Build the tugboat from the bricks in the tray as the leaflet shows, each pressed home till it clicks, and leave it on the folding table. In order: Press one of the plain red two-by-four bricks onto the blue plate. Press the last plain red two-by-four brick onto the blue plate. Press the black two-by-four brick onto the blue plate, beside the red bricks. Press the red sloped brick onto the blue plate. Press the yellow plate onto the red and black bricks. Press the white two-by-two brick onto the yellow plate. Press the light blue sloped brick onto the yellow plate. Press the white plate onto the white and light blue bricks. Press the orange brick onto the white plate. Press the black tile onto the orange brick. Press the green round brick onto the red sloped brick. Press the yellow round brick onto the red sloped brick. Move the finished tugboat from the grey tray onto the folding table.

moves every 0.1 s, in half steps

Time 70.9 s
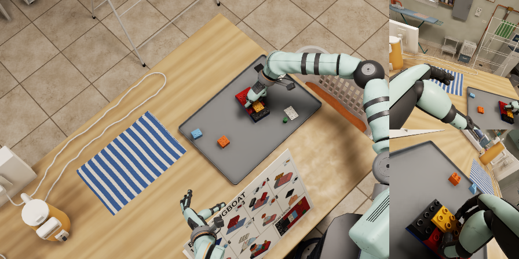C567 R527916446500600500416500447017t515519591i514558591m505538553e612855437 L486836338543553573590481461081t513510603i518411604m503410605e509840231

hold
hold
hold
R498502496499498499500
R497506497496496496500
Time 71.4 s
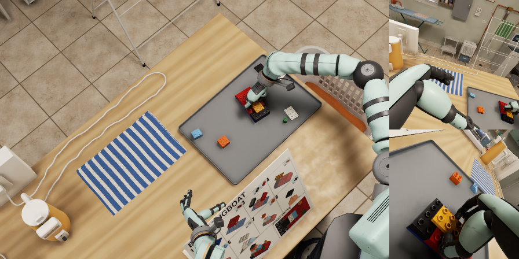C567 R527917446501600499416500446017t515519591i514558591m505538553e611856437 L486836338543553573590481461081t513510603i518411604m503410605e509840231

R499504499
R500502497
hold
R503500497
hold
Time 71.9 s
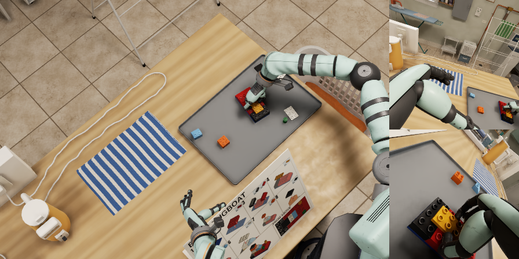C567 R527919446502600498416501445017t515519591i514558591m505538553e610857437 L486836338543553573590481460081t513510603i518411604m503410605e509840231

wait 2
R501496499t499507497i501492497
R501494499t500503499i501497499
R501492499497500500500t500499500i500501500
R501488496t500498500i500501500
R501482496t500497500i500502500
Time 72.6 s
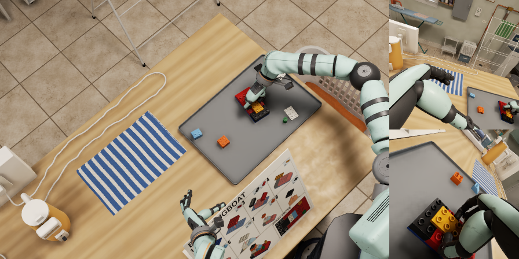C567 R527918446503600496416500445018t514518591i514559592m505538553e610857437 L486836338543553573590481461081t513510603i518411604m503410605e509840231

R503478497t500505499i501496499m500499509
R503484497501500501500t501515495i502488495m500499507
R503490497t500502500i500498500m500499508
Rt500502500i500497501
R501498499503502500500t500498502i500498503
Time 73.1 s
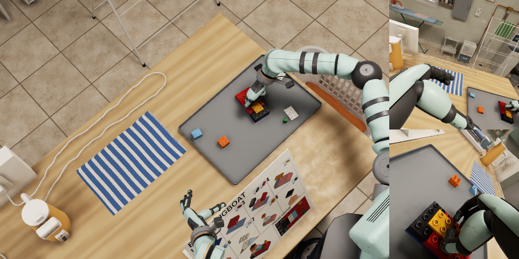C567 R527915446502600497416500445009t515523590i515554591m505536562e611855437 L486836338543553573590481461081t513510603i518411604m503410605e509840231

Rt500501501i500496501
R503498497501500501500t500503500i500495500
Rt500504500i500496500
R503498497501502501500t500504500
Rt500503500
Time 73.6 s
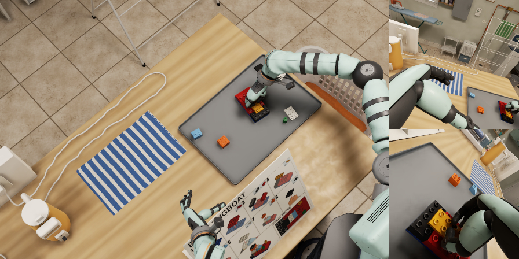C567 R527915446501600499416500446002t515527590i515548592m505536562e612855437 L486836338543553573590481460081t513510603i518411604m503410605e509840231

R500498497501500501500t500503500
R500498497501500501500t500503500
R503500497t500502499i500497499
R503504497t501509495i502490494m500500498
R500508497t502515491i503485490m500500497
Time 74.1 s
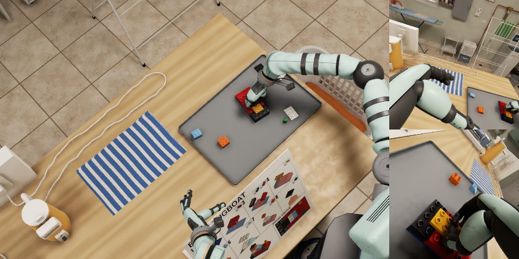C567 R527916446501600499416500446000t515531589i516544590m505536562e612855437 L486836338543553573590481460081t513510603i518411604m503410605e509840231

R501510499t501512493i502489493
R503512497t500499502i499505503m500500502
R503518497m500500502
R503520500t499498503i498507504m500500503
R503522500501500499500i498507505
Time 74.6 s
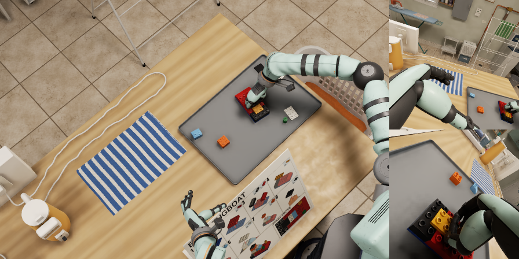C567 R527917446500600499416499446000t515534588i517543588m505536562e611856437 L486836337543553573590481460081t513510603i518411604m503410605e508840231

R501524499t500497504i498507506
Ri498508506
Rt500496505i497509507
Ri497510507
Ri497511508
Rt500495505i497511508
Rt500495505i497512508
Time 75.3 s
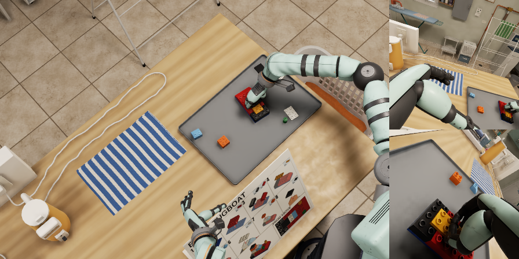C567 R527917445500600500415500447000t514534589i516544589m505536563e611857437 L486836337543553573590481460081t513510603i518411604m503410605e508840232

R503522500t500491505i496516507
R503506500t501485505i496522506
R501488501t501483505i496523506
R501474501t501485503i496520504
R503464500i500501499
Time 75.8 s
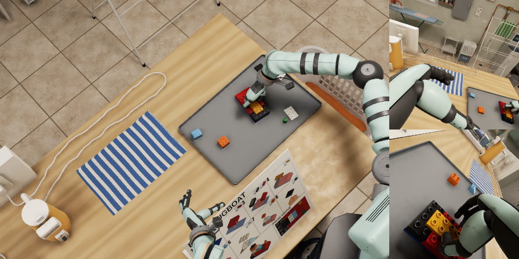C567 R526914446501600500415500447021t515518594i512567596m505536563e612855437 L485836338544553573590480461081t513510603i518411604m503410605e508840231

R504470496t500503498i502490497
Rt499507497i502487496
R503494497t499508497
hold
Rt500503498
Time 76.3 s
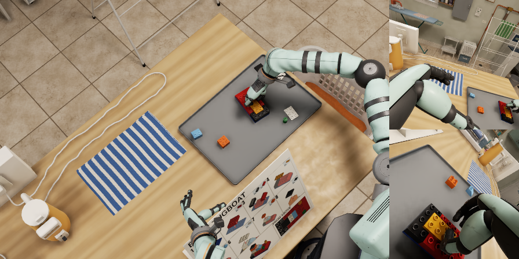C567 R527912446501600500416500447008t514525591i515554592m505536563e613854437 L486836338543553573590481460081t513510603i518411604m503410605e509840231

hold
Rt500500499
R503498497t500499501
Rt500499501
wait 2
Rt500500501i500501502
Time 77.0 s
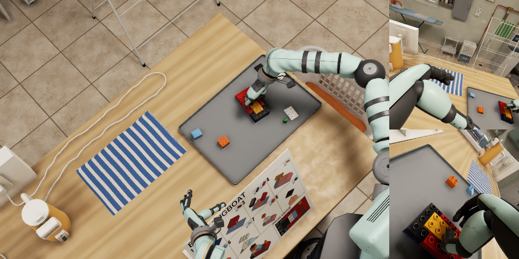C567 R527912446501600500415500447008t514525591i515554592m505536563e613854437 L486836338543553573590481461081t513510603i518411604m503410605e509840231

Rt501494507i499508509m499500509
Rt500481513i499520513m498512529
Rt500473512i501529510m498532539
Rt499473507i502525504m499550533
Rt499481501i503514500m500545516
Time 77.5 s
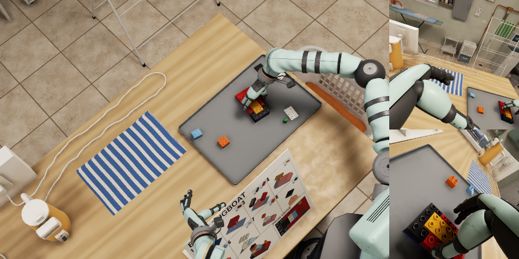C567 R527912446501600500415500447069t514497605i515586605m503571605e613854437 L486836338543553573590481461081t513510603i518411604m503410605e509840231

R500496497t498490499i503506499m500525503
Rt499495499m500511499
hold
hold
hold
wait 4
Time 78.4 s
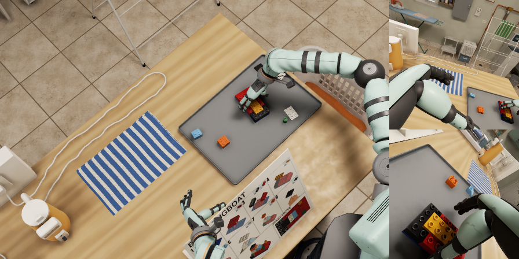C567 R527912446501600500415500447081t513489603i517589604m503590605e613854437 L486836338543553573590481461081t513510603i518411604m503410605e509840231

R510480507503504506500t500507501i500494501m500497500
R520464517509510511500t500509501i500492501m500495500
R532466528517514517500t500509501i500492501m500495500
R542474540522518524500t500506500i500495500m500495500
R554482557516526518500t499506500i500495500m500495500
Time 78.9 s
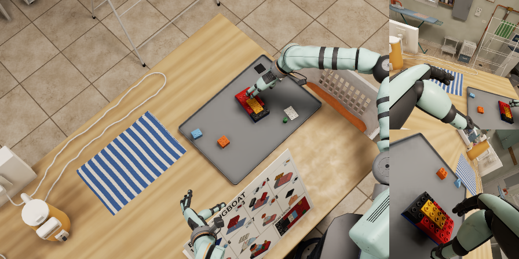C567 R534905455487598514409494458069t513500604i517579605m503584605e625848436 L486836338544553573590481460081t513510603i518411604m503410605e509840231

R561488569507530510500t499506500i500495500m500495500
R561494575497532500500t500506500i500495500m500495500
R558500572489532492500t500506500i500495500m500495500
R548506560480526486500t500506500i501495500m500495500
R533510543474518484500t500505500i501495500m500495500e469514506
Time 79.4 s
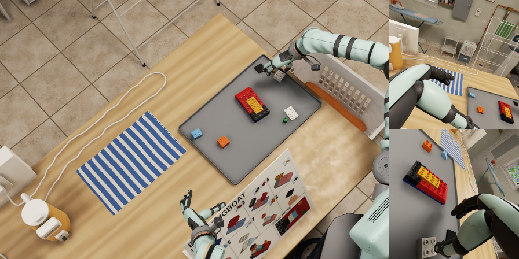C567 R550906474496600506401497485053t513508604i518572605m504576605e632845435 L486836338543553573590481461081t513510603i518411604m503410605e509840231

R522520526481512488500t500505500i500495500m500495500e470518508
R512524514493506493500t500504500i500495500m500495500e482518505
R509516505t500504500i500495500m500495500
R504502498500500500500t500504500i500495500m500495500
Ri500495500m500495500
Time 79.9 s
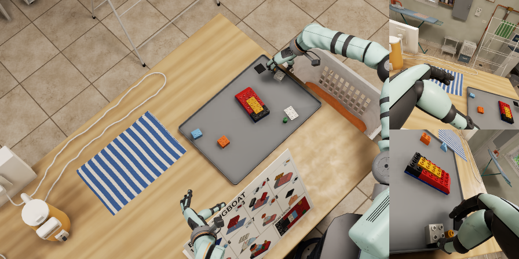C567 R552911477500600500401500489040t513514604i518564605m504569605e628848436 L486836338543553573590481461081t513510603i518411604m503410605e508840231

Rt500503500i500495500m500495500
Rt500504500i500495500m500495500
Ri500495500m500495500
Rt500504500i500495500m500495500
Rt500504500i500495500m500495500
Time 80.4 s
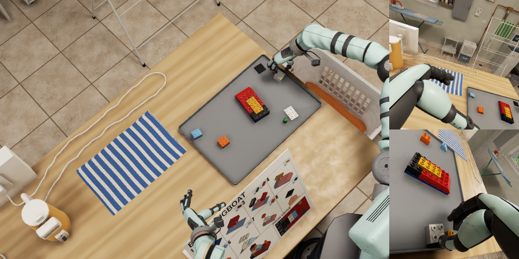C567 R552911477500600500401500489028t513518604i518557605m504561605e628848436 L486836338543553573590481461081t513510603i518411604m503410605e508840231

Rt500504500i500495500m500495500
Rt500504500i500495500m500495500
Rt500504500i500495500m500495500
Rt500504500i500495500m500495500
Rt500504500i500495500m500495500
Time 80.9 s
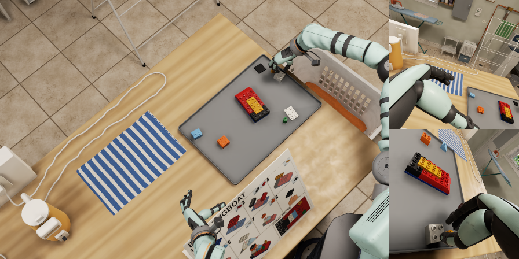C567 R552911477500600500401500489015t513524604i518550606m504554605e628848436 L486836338543553573590481461081t513510603i518411604m503410605e508840231

Rt500504500m500495500
Rt500505500m500495500
Rt500505500m500495500
Rt500505500
R500500497t500505499i500496499m500498499
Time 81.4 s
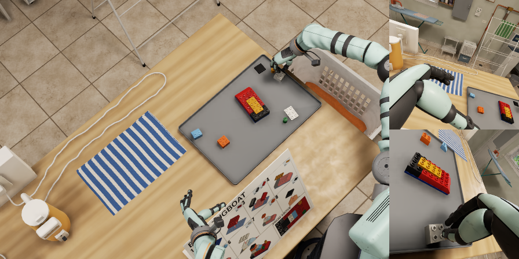C567 R552911477500600500401500489004t513530605i518547605m504547605e628848436 L486836338543553573590481461081t513510603i518411604m503410605e508840231

R500512497t500502500i500499500m500499500
R501522496500502500500
R501522496i500502500
R501516496
R501510499
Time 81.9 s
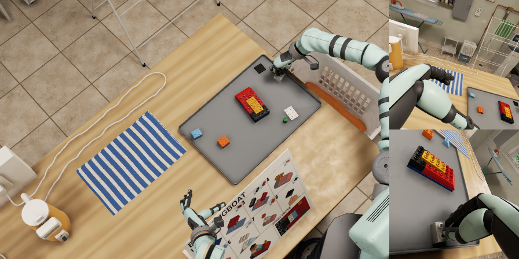C567 R552916477500600500401500490002t513532605i518546605m504547605e628850437 L486836338543553573590481460081t513510603i518411604m503410605e508840231

R500506497
R496504493
R488504489
R480504486
R476500482
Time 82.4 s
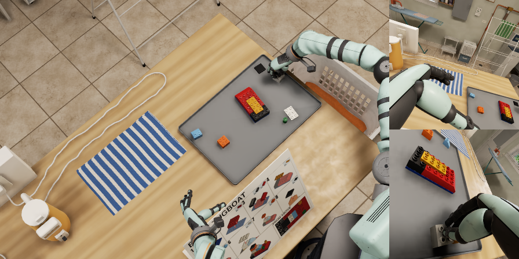C567 R549917475500600500401500490000t513532605i518547605m504542603e626851437 L486836338543553573590481461081t513510603i518411604m503410605e508840231

R478498482m499505502
R486498486m499506503
R494498492m499507503
Rm500507503
Rm500507504
hold
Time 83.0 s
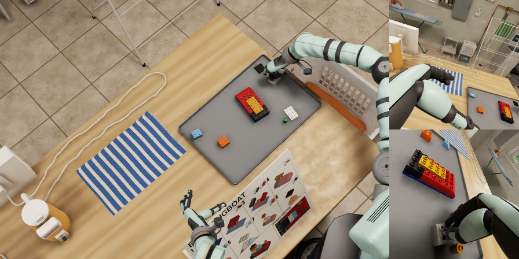C567 R546917473500600500401500490001t513532605i518547605m504545604e625851437 L486836338543553573590481460081t513510603i518411604m503410605e508840231

R500498497m500507504
R500492497
R500486497
R500482497m500505502
R503480497m500498499
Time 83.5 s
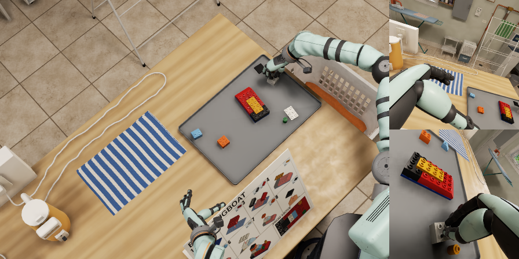C567 R546915473500600500401500490005t513532605i518547605m504552608e625850437 L486836338544553573590481461081t513510603i518411604m503410605e508840231

R503474497m500496498
R501470496m500495498
R501470496
R501472499
R501482499
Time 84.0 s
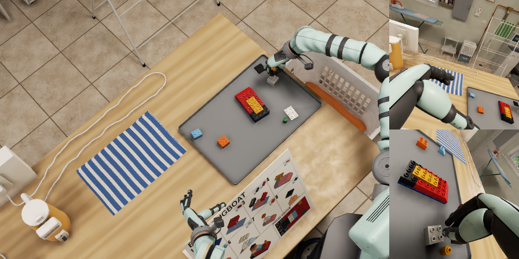C567 R546908473500600500401500490002t513532605i518547605m504547606e626848436 L486836338543553573590481460081t513510603i518411604m503410605e508840231

hold
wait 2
R500496497
Re500518503
Re504530504
Re502526504
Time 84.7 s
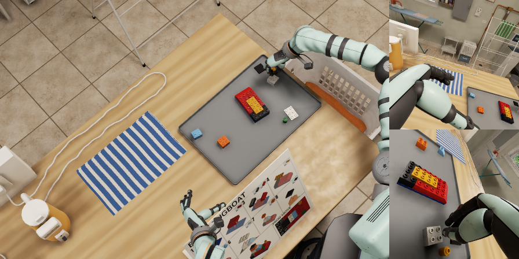C567 R546908473500600500401500490002t513532605i518547605m504547606e627851437 L486836338543553573590481461081t513510603i518411604m503410605e509840231

R503496497e502526504
Re501530501 Le499504504
Re501526501
hold
hold
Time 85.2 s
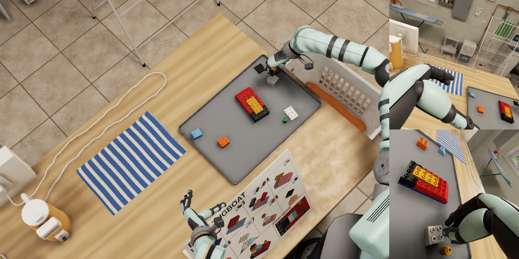C567 R546908473500600500401500490002t513532605i518547605m504547606e629856437 L486836338543553573590481461081t513510603i518411604m503410605e508841232

hold
hold
hold
R503490497507490501500t500494500i500506501m500506500
R504484496513480501500t500489500i500511501m500511500
R504488496517472502500t500484500i500516500m500516500
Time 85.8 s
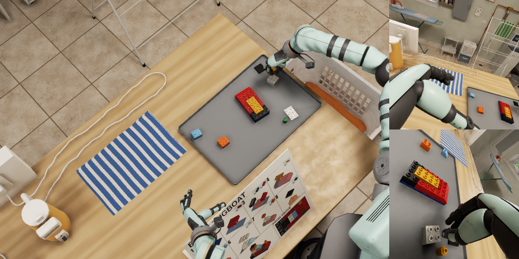C567 R546907473499600505402500482011t513528605i518551606m504551606e629855437 L486836338543553573590481461081t513510603i518411604m503410605e508841232

R506496494521466507500t500485500i500515500m500515500
R506500494524460509500
R508502497526456511500i500505500
R508506497526456514500
R508506497524456515500
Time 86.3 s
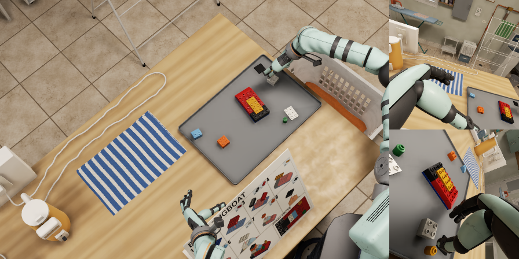C567 R547907473484596525415500447040t513513605i518566606m503566606e632857437 L486836338543553573590481460081t513510603i518411604m503410605e508841232

R508508497522460515500
R507510496516466515500
R506512497512474511500e504536498
R506516500507484507500e501538499
R504510498504492504500
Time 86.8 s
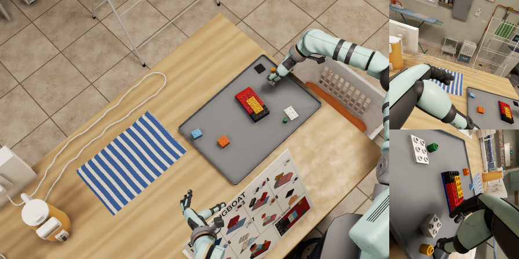C567 R547911473465589530434500425041t513513605i518566606m503566606e634864437 L486836338543553573590481460081t513510603i518411604m503410605e508841232

hold
hold
hold
hold
hold
R497512494500496500500
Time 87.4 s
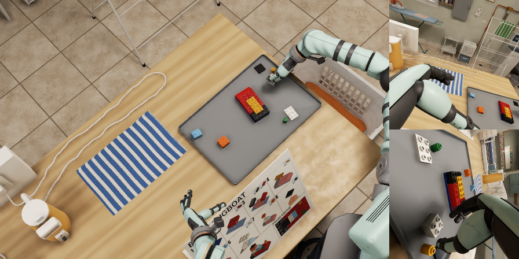C567 R547912473464588530436500423041t513513605i518566606m503566606e634864436 L486836338543553573590481461081t513510603i518411604m503410605e508841232

R493526493499492499500
R494528494
R498526496
R503520497
R501514496
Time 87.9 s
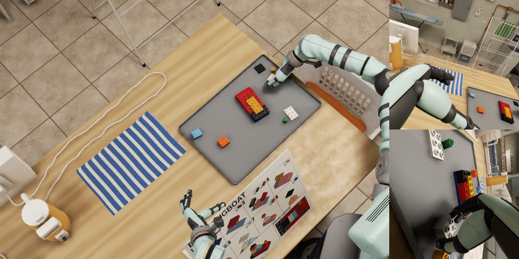C567 R546920473464589528438500422041t513513605i518566606m503566606e632870436 L486836338543553573590481461081t513510603i518411604m503410605e508841232

R501506496
hold
hold
Rt500504500i500496500m500497500
Rt500509500i500491500m500491500
Rt500513500i500487500m500487500
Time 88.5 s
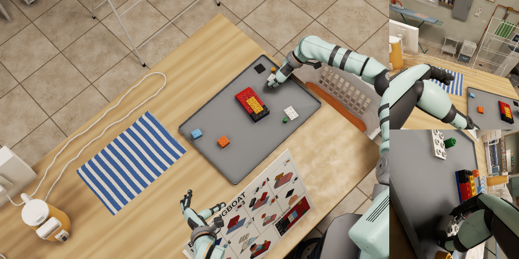C567 R546921473464589529438500422031t513517605i518561606m503561606e632871436 L486836338543553573590481461081t513510603i518411604m503410605e508841232

Rt500503499i500498499m500498499
Rt501509498i500495498m500499498
Rt501517495i499491497m500497498
Rt502521494i499488497m500494498
Rt502519495
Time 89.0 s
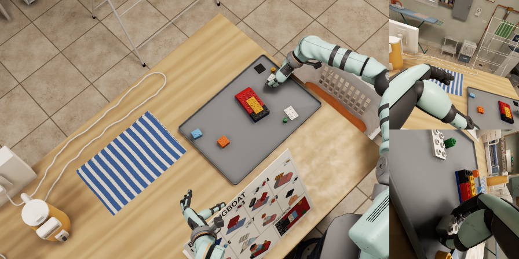C567 R546921473464589529438500422027t513521604i517559605m503560605e632871436 L486836338543553573590481461081t513510603i518411604m503410605e508841232

Rt502519495i500486497m500493498
hold
Ri500486496
hold
hold
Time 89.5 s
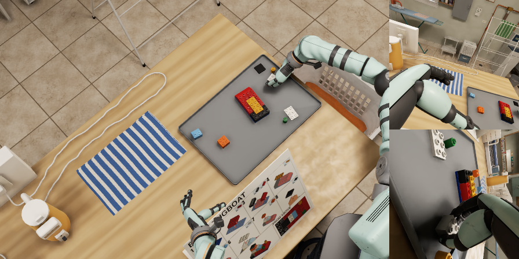C567 R546921473464589529438500422026t513520604i518559605m503559605e632871436 L486836338543553573590481461081t513510603i518411604m503410605e508841232

hold
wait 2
R503474497
R500452492501502501500
R487444468501508501500
R473444444500516500500
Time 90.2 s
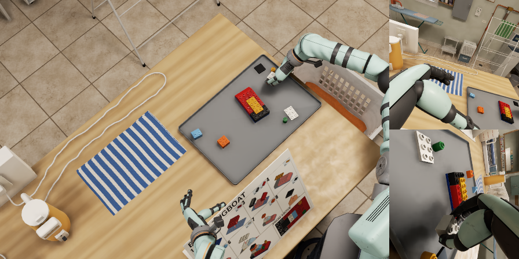C567 R545913470464588530436500423026t513520604i518558605m503559605e634865436 L486836338543553573590481460081t513510603i518411604m503410605e508841232

R463452426500522500500
R457462415499526501500
R456474410499526501500
R456484413500524500500
R465498430500520500500
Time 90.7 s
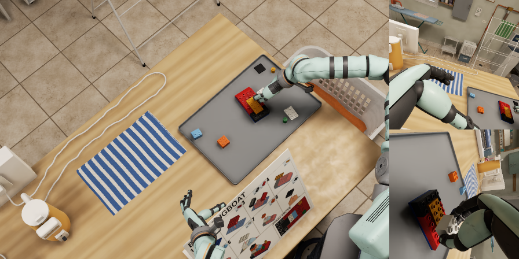C567 R533905448473588538420501441026t513520604i518558605m503559605e634854436 L486836338543553573590481461081t513510603i518411604m503410605e508841232

R475512451499514501500
R488520472499508501500
R498520490
R503512497
hold
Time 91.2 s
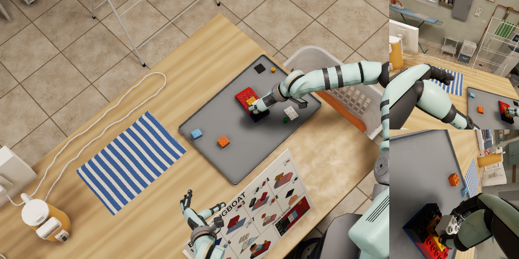C567 R530910442475588540415500447026t513520604i518558605m503559605e631857437 L486836338543553573590481460081t513510603i518411604m503410605e508841232

hold
hold
R500502500
R500506500497500500500
R501506499
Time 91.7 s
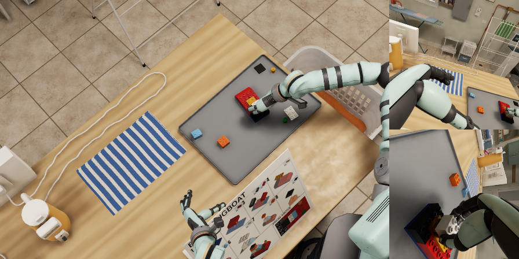C567 R529912442475589538416500446026t513520604i518558605m503559605e631858437 L486836338543553573590481461081t513510603i518411604m503410605e508841232

R501502499e494502500
R501500499e497498500
R503500497
hold
hold
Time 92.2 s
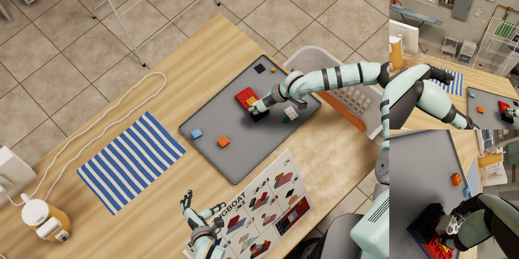C567 R530913442475589538415500447026t513520604i518558605m503559605e630858437 L486836338543553573590481460081t513510603i518411604m503410605e508840232

hold
hold
R501500499t503530488i499481493m501490497
R500504500500500497500t505537483i499476491m501488496
R500508500t505537482i499476490
R500512500500500500500t505538482i498475490m500486496
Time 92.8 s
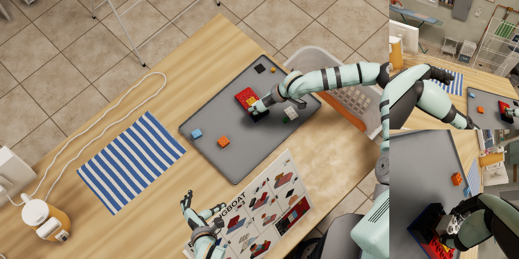C567 R529913442476589538415500447025t512521604i521558605m504559605e630859437 L486836337543553573590481460081t513510603i518411604m503410605e508840232

R501516501i496475490
R501516501
R500516503
R499518504
hold
